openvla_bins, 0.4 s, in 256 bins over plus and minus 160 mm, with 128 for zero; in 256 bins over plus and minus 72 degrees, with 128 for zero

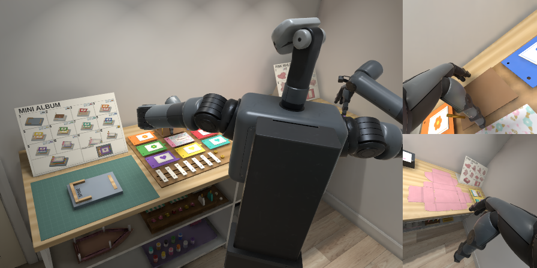R 617 -121 1246, -7 85 52, 21 -50 84, 96, tips 17 -13 122, 29 106 123, 6 107 125, -18 107 121. L -194 -38 1582, -7 84 53, 55 48 -68, 96, tips 17 12 122, 29 -106 123, 6 -106 125, -13 -40 67. Base. Camera 847, 7 -85 -52

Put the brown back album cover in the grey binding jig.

128 128 128 128 128 128 255 128 128 128 128 128 128 128 128 128 128 128 128 126 131 134 128 128 128 255 128 128 128 128 128 128 128 128 128 128 128 128 128 128 128
